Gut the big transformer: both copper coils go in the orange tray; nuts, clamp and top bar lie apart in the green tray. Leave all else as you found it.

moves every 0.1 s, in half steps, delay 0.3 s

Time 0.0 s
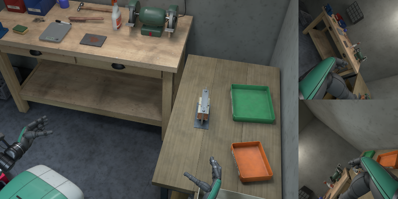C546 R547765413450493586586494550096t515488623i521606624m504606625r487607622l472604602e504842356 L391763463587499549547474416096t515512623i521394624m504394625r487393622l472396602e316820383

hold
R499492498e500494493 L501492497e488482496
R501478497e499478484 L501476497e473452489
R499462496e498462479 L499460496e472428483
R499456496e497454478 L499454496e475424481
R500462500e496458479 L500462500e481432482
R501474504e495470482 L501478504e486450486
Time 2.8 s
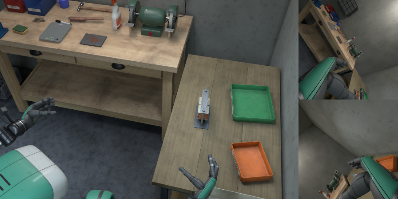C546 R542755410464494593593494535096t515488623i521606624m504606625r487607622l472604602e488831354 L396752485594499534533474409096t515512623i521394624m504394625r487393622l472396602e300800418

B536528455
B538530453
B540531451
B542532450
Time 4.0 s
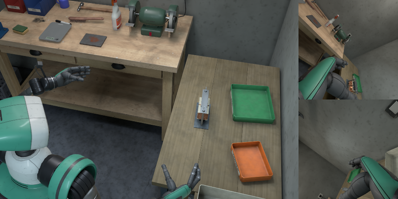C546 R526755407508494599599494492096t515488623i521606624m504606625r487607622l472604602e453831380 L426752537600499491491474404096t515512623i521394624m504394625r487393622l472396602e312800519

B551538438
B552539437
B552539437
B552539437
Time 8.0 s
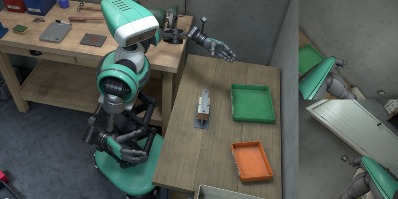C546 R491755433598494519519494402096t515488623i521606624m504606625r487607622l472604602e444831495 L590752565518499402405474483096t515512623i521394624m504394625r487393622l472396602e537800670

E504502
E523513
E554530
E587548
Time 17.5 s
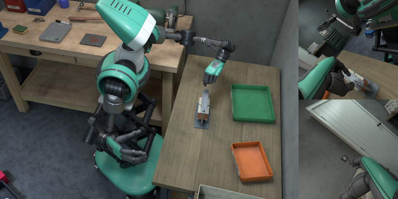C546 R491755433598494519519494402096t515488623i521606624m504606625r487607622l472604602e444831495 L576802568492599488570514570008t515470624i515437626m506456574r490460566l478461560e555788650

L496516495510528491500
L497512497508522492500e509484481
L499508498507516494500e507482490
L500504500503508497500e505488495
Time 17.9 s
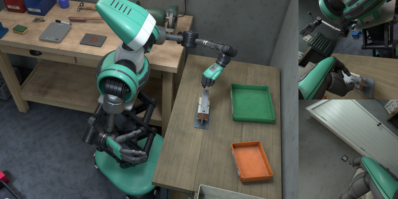C546 R491755433598494519519494402096t515488623i521606624m504606625r487607622l472604602e444831495 L576806567497600496584504553008t515470624i515437626m506456574r490460566l478461560e557786643

hold
hold
L499508502
L499520502
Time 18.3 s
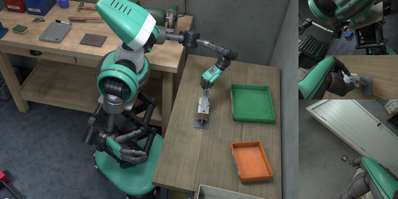C546 R491755433598494519519494402096t515488623i521606624m504606625r487607622l472604602e444831495 L576807567500600499588500547008t515470624i515437626m506456574r490460566l478461560e558784642

L498524501500498500500
L498522501499492498500
L500514500499470498500
L500504500500448500500
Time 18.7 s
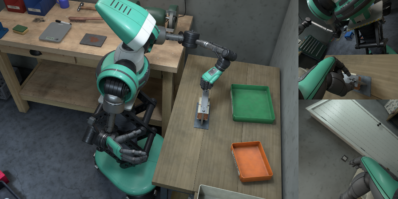C546 R491755433598494519519494402096t515488623i521606624m504606625r487607622l472604602e444831495 L575811567500600499588500548008t515470624i515437626m506456574r490460566l478461560e557786642

L499498502498438501500
L499498502498440501500
L500500500498444501500
L499500498498448501500e483498542
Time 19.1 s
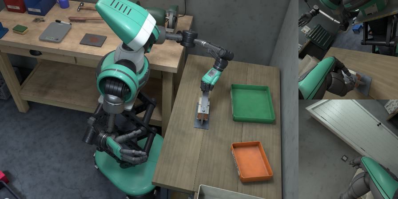C546 R491755433598494519519494402096t515488623i521606624m504606625r487607622l472604602e444831495 L575813567501600500568500573008t515470624i515437626m506456574r490460566l478461560e554788651

L500498500500450500500
L498498501500456500500
L498500501498472501500t501499500
hold
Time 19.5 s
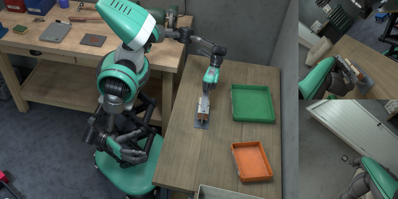C546 R491755433598494519519494402096t515488623i521606624m504606625r487607622l472604602e444831495 L576812567501600500534500594008t515470624i515437626m506456574r490460566l478461560e551788660

hold
hold
L501496510502486506500t501504500i499495500
L504494522503472512500t502512500i500489500
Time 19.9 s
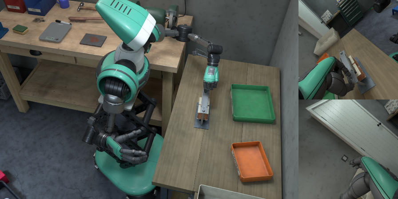C546 R491755433598494519519494402096t515488623i521606624m504606625r487607622l472604602e444831495 L575813567501600499522501598008t515470625i515437626m506456574r490460566l478461560e549788662

L521496523501466512500t501513499i500489500
L536498523501466512500t500507500i500493500
L522498540499466513500i500496499
L492500554499464513500t499499500
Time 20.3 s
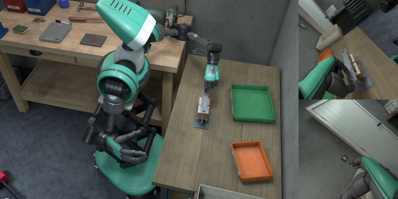C546 R491755433598493519519494402096t515488623i521606624m504606625r487607622l472604602e444831495 L577812571494600500506501600023t516479624i515427626m506456574r490460566l478461560e547787666

L458500541497464513500i500501499
L437498512497466513500i500503500
L449498473497466511500i500504500
L474500445495466512500e514504482
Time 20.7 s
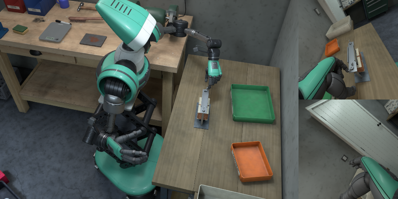C546 R491755433598494519519494402096t515488623i521606624m504606625r487607622l472604602e444831495 L576812579485599496479501598027t515481624i515422625m506456574r490460566l478461560e541785676

L511500445496466514500i500501500
L542500463495466512500
L546500502493466510500i500499501
L533500536493466510500
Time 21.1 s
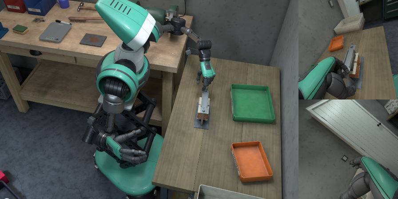C546 R491755433598493519519494402096t515488623i521606624m504606625r487607622l472604602e444831495 L570812571478597488455500589024t515481624i515427625m506456574r490460566l478461560e541786675

L499500554494474508500
L465500552497486503500i499501500
L448498521
L448498484
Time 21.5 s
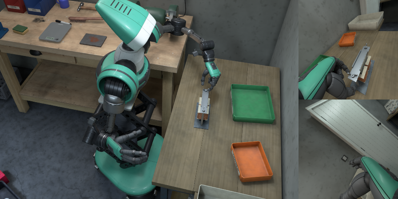C546 R491755433598494519519494402096t515488623i521606624m504606625r487607622l472604602e444831495 L576812575475594478435500576025t515481624i515424626m506456574r490460566l478461560e537784679

L474500453
L508500442
L541498459
L556498491
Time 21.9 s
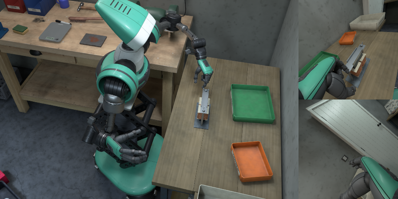C546 R491755434598493519519494402096t515488623i521606624m504606625r487607622l472604602e444831495 L567811574475594477434501575024t515481624i514426626m506457574r490460566l478461560e535784681

L544500529i500499499
L515500554
L478498554
L449498533i500501500
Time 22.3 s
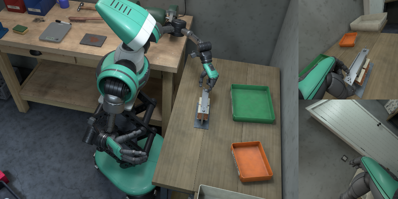C546 R491755433598494519519494402096t515488623i521606624m504606625r487607622l472604602e444831495 L576811571475594478434500575024t515481624i515426625m506456574r490460566l478461560e540786676

L448500494e488486516
L464500460
L499498444
L532500450i501501501
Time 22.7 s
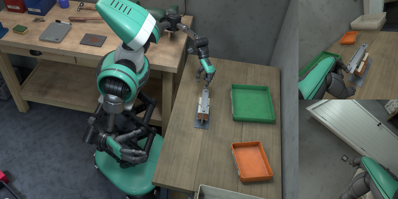C546 R491754434598493519519494402096t515488623i521606624m504606625r487607622l472604602e444831495 L568811577476594477434501575024t515481624i515425625m506456574r490460566l478461560e533782684

L551498482
L553500518i500499501
L524498549
L490498559i499499500
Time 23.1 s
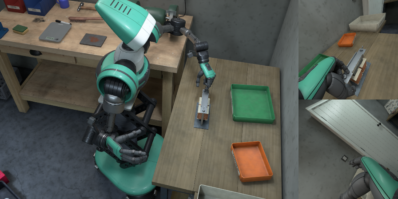C546 R491755433598494519519494402096t515488623i521606624m504606625r487607622l472604602e444831495 L573811568475594478434500575024t515481624i516427626m506456574r490460566l478461560e540786675

L457498539
L443500506i500501499
L458500468
L487500446
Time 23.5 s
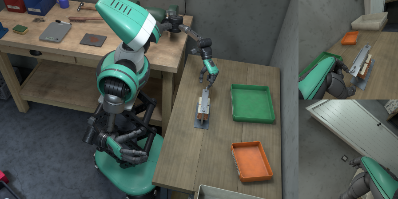C546 R491755434598494519519494402096t515488623i521606624m504606625r487607622l472604602e444831495 L572811578475594477434501575025t515481624i515424626m506456574r490460566l478461560e534782683

L525498449
L550498471
L544500508
L525500539
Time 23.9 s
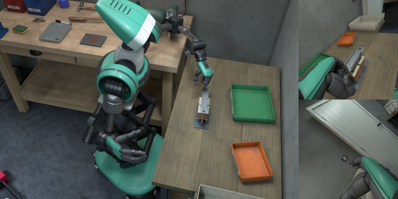C546 R491755433598494519519494402096t515488623i521606624m504606625r487607622l472604602e444831495 L569811569475594478434500575024t515481624i515426625m506456574r490460566l478461560e539786677

L510498535
hold
hold
L501500498
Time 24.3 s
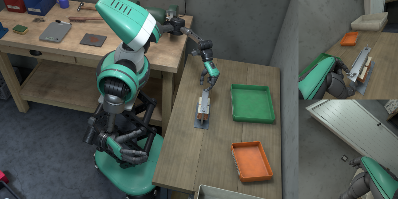C546 R491755434598494519519494402096t515488623i521606624m504606625r487607622l472604602e444831495 L575811574475594477434501575024t515481624i515426625m506456574r490460566l478461560e538785678

hold
hold
L513498486t500496500i500504500
L523498473
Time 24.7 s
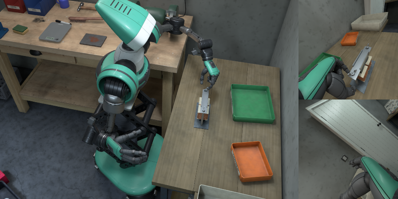C546 R491755433598494519519494402096t515488623i521606624m504606625r487607622l472604602e444831495 L576811574475594477434501575024t515481624i515426625m506456574r490460566l478461560e538785678

L519500480t500496500i500504500
L507502496500498500500t500496500i500504500
Li500504500
L499500502t500496500i500504500
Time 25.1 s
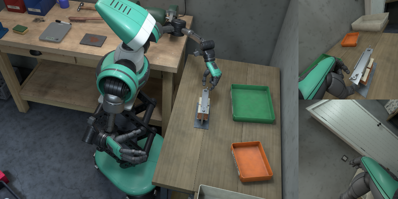C546 R491755433598494519519494402096t515488623i521606624m504606625r487607622l472604602e444831495 L579811570475594477434500575019t515477624i515429625m506456574r490460566l478461560e541787674

Lt500496500i500504500
Lt500496500i500504500
Lt500496500i500504500
L498500501t500496500i500504500
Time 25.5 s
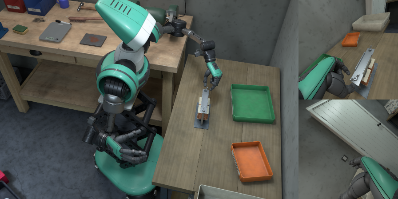C546 R491755434598494519519494402096t515488623i521606624m504606625r487607622l472604602e444831495 L579811570475594477433501575012t515473624i516434625m506456574r490460566l478461560e541787674

L498500501t500496500i500505500
Lt500496500i500505500
Lt500496500i500505500
Lt500496500i501505500
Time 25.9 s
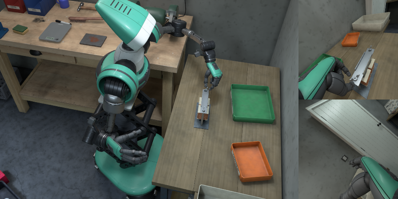C546 R491755433598494519519494402096t515488623i521606624m504606625r487607622l472604602e444831495 L579811570475594477433501575005t515468624i516439625m506456574r490460566l478461560e541787675

Lt500496500i501505500
Lt500496500i501505500
Lt499496500i500504500
Lt500499499i500502499
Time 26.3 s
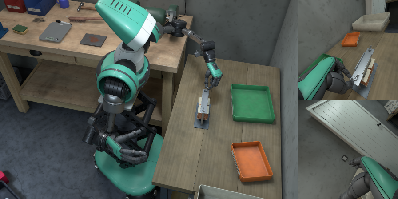C546 R491755433598494519519494402096t515488623i521606624m504606625r487607622l472604602e444831495 L579811570475594477433501575000t515463624i516445626m506456574r490460566l478461560e541787674

L500500500500498500500t501495498i501506497m500500499r500500499l501500499
L499500502500484500500t501491497i502510496m500500497r500500497l501500497
L497496505500474500500t501487496i502509496
L495488504500480500500m500500497r500500497l501500497e496488509
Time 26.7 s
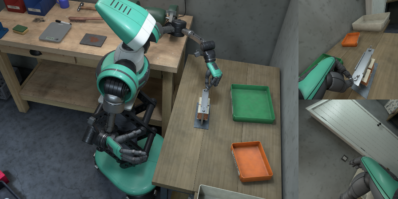C546 R491755433598494519519494402096t515488623i521606624m504606625r487607622l472604602e444831495 L579811570475594477433501574000t515463624i517448626m506456574r490460566l479461559e541787674

L498480501i501507497m500500497r500500497l501500498
L504466499500498500500t501488496i501507497m500500497l500500498
L515458496m500500497r500500497l500500498
L548472486500496500500
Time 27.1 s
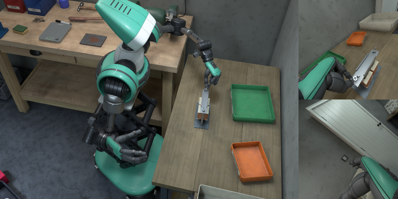C546 R491755433598494519519494402096t515488623i521606624m504606625r487607622l472604602e444831495 L579809571479594474424501565000t515463625i518450625m506456570r490460562l479461556e540785676

L580498473499494498500m500500497r500499497l500499498
L595520469499492498500
L599534468498490499500i500506497m500500497r500499498l500499498
L601540467497490497500
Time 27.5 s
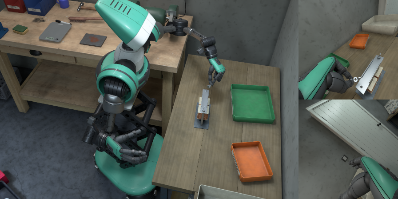C546 R491755434598494519519494402096t515488623i521606624m504606625r487607622l472604602e444831495 L588804568479594473422501563000t515463625i518450625m506456567r490460559l479460554e545785670

L599542468499490496500t503487496i501506497m500499498r499499498l500499499e529508440
L599540468499490496500
L601540467499490496500
L599544468498490494500
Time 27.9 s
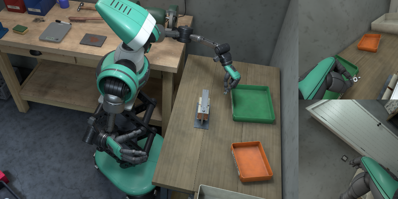C546 R491755434598494519519494402096t515488623i521606624m504606625r487607622l472604602e444831495 L610812561482594471418502557000t515463625i517450625m506456564r490459557l478459552e552788657

L593552470498490494500
L580568473499492496500
L561584481499494496500
L537584490
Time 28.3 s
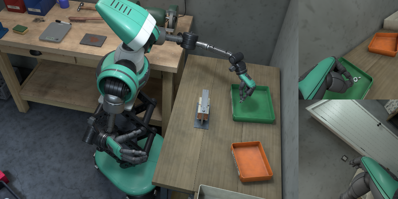C546 R491755433598494519519494402096t515488623i521606624m504606625r487607622l472604602e444831495 L631821554485594469415504552000t515463625i518450625m506455563r490458556l478459551e557789640

L517574495499496498500
L506550498
L501526502
L501510502
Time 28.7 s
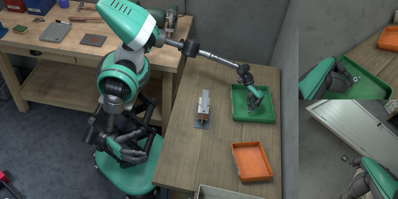C546 R491755433598494519519494402096t515488623i521606624m504606625r487607622l472604602e444831495 L640838551487594468413505549000t515463625i518450625m506455563r490458556l478459551e556792628

L500504500
Lt504487495i500506497r500499499
hold
Lt503490497i500504498r500499500
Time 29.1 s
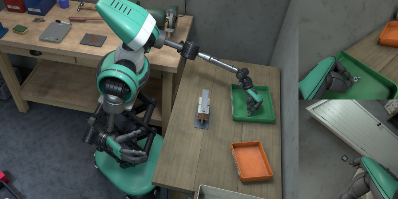C546 R491755433598494519519494402096t515488623i521606624m504606625r487607622l472604602e444831495 L640842551487594468413505549000t515463625i518450625m506455563r490458556l478459551e556793627

Lt501497499i501501500r500501500
L500502500t499500500i501499500
Lt500501500i501499500
Lt500502500i500498500
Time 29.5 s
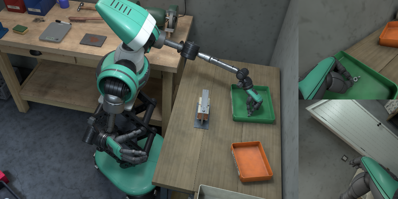C546 R491755433598494519519494402096t515488623i521606624m504606625r487607622l472604602e444831495 L640842551488594468413505549000t515463624i517450625m506455563r490458556l478458551e556793627

Lt500502500i499496501
L498496501t500504500i498491502m500500502r500500502l500501501
L498486501t500510499i496478501m500501506r500501504l500501504
L501472502t500508500i497484500m500500506r500499505l500501503
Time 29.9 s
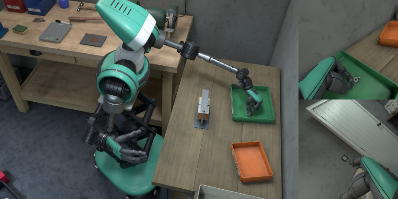C546 R491755433598494519519494402096t515488623i521606624m504606625r487607622l472604602e444831495 L640842551488594468413505549000t515467625i518450625m506455563r490458556l478458551e556794626

L496446499499504498500t500503500i499493499m500501504r500501505l501501506e510480514
L489426497499510498500t500497500i500501499m500500502r500501504l501501504e510472520
L478420496501520496500t500495500m500500502r500502503l501501504
L466426491500530494500m500500502r500500502
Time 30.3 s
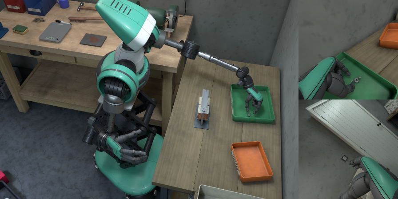C546 R491755433598494519519494402096t515488623i521606624m504606625r487607622l472604602e444831495 L640836551488594468413506550015t515475625i515434626m506456569r490459561l478460556e557792629

L461438488500536494500m500500502r500500502
L459454487500536494500m500500502
L459468489500536494500m500500502
L457476489502536493500m500500502
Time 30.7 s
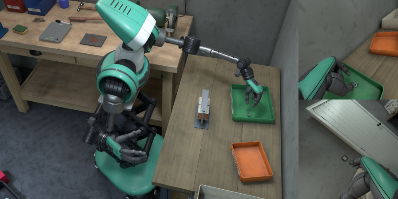C546 R491755433598494519519494402096t515488623i521606624m504606625r487607622l472604602e444831495 L633820549486595471425509566009t515470625i515436626m506456571r490460565l479461559e558787632

L457482489502536493500m500500502
L457484487500538494500
L459486487500538494500
L459488487500536494500
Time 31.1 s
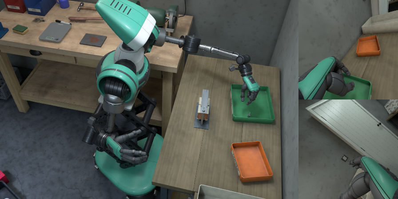C546 R491755433598494519519494402096t515488623i521606624m504606625r487607622l472604602e444831495 L624815547484596476446512583009t515470625i515436626m506456574r490460566l479461560e558787633

L457488487500536494500
L457488487500536494500
L457488489500536494500
L457488489502536493500
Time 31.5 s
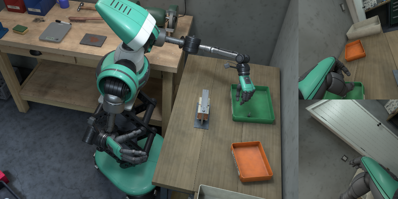C546 R491755433598494519519494402096t515488623i521606624m504606625r487607622l472604602e444831495 L615812544483597481472514595009t515470625i515436626m506456574r490460566l479461560e558787631

L457488489502536493500
L457488487500538494500e504488484
L457488487500538494500
L459488489502536493500
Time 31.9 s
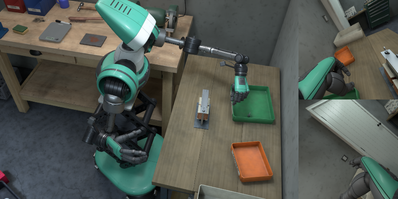C546 R491755433598494519519494402096t515488623i521606624m504606625r487607622l472604602e444831495 L606810542485598487499513599009t515470625i515436626m506456574r490460566l479461560e558786629

L457488487502536493500
L457488487500536494500
L457488487500536494500
L457488489502536493500
